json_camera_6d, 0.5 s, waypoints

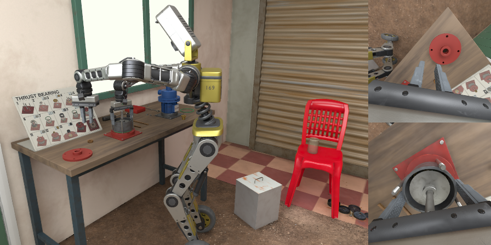R -359 -9 1688, 0 95 31, -78 19 -60, 107. L -454 -10 1367, 0 95 30, -100 -3 10, 24. Base. Camera 591, 0 -95 -31
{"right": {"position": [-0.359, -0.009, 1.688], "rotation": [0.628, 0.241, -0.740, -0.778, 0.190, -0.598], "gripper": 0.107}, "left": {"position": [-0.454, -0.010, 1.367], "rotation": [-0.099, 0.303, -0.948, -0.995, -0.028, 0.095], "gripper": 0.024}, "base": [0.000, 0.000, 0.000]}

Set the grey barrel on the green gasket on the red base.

{"right": {"position": [-0.358, -0.009, 1.688], "rotation": [0.628, 0.241, -0.740, -0.778, 0.190, -0.598], "gripper": 0.110}, "left": {"position": [-0.454, -0.010, 1.367], "rotation": [-0.099, 0.302, -0.948, -0.995, -0.028, 0.095], "gripper": 0.024}, "base": [0.000, 0.000, 0.000]}
